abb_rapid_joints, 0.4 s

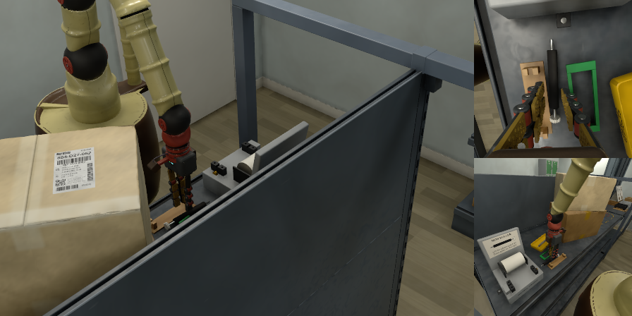R joints 1 8 40 106 0 26 -90, 474 -8 61, -1 0 -100, 100 -2 -1, 27. Torso joints 415. Camera 1644 -802 1236, -61 52 -59, 67 74 -5
MoveAbsJ [1.2,7.5,40.0,106.4,0.0,26.3,-90.4], vmax, fine, tool0;
g_MoveTo 27.0;
Set_torso [415.4];

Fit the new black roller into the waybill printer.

MoveAbsJ [1.1,10.1,41.7,105.2,0.1,23.3,-90.3], vmax, fine, tool0;
